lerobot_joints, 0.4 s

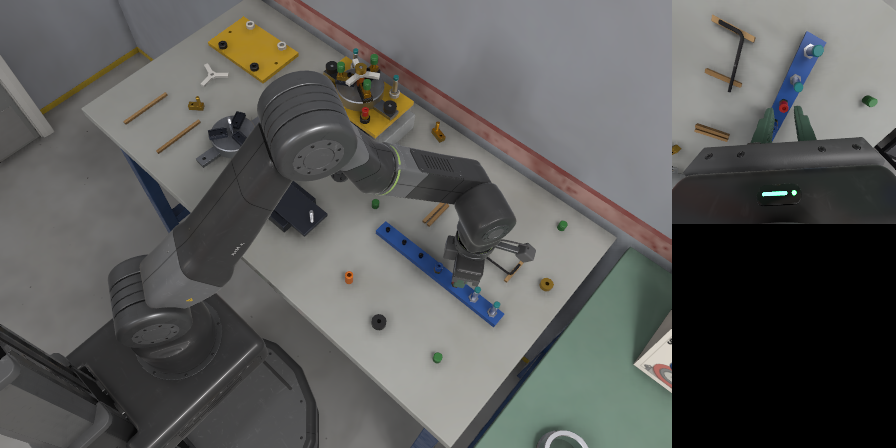R joints 28 48 77 0 54 32, 519 -314 68, 0 0 -100, -86 -51 0, 28. Torso joints 487. Base. Camera 34 -464 1068, 35 35 -87, 69 -72 -1
{"j1.pos": 27.6, "j2.pos": 48.0, "j3.pos": 77.5, "j4.pos": 0.1, "j5.pos": 54.4, "j6.pos": 31.8, "grip.pos": 26, "t1.pos": 487.1, "forward.pos": 0.0, "left.pos": 0.0, "turn_left.pos": 0.0}

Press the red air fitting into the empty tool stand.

{"j1.pos": 27.6, "j2.pos": 48.2, "j3.pos": 77.9, "j4.pos": 0.1, "j5.pos": 53.8, "j6.pos": 31.9, "grip.pos": 26, "t1.pos": 487.0, "forward.pos": 0.1, "left.pos": -0.3, "turn_left.pos": 0.0}
